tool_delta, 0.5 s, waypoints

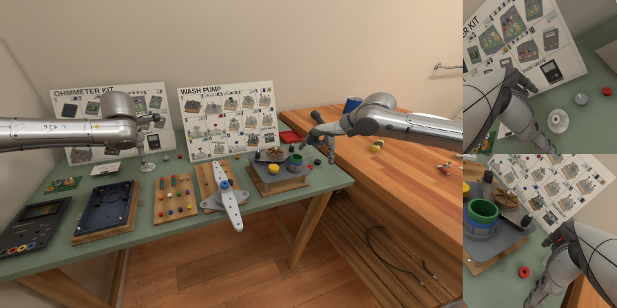R 312 385 528, 0 100 0, -61 0 79, 72, tips 9 -9 133, 17 111 135, 7 47 80, -11 43 71. L -336 378 536, 0 100 0, 52 0 -85, 72, tips 9 9 133, 17 -111 135, 6 -47 80, -11 -44 71. Base. Camera 460, 0 59 81, 100 0 0

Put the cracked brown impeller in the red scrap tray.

R525516417500500505473t504519501i500480501m500500499r500500500 L500500500500500500473t504481501i500520501m500500501r500500500 B500500500
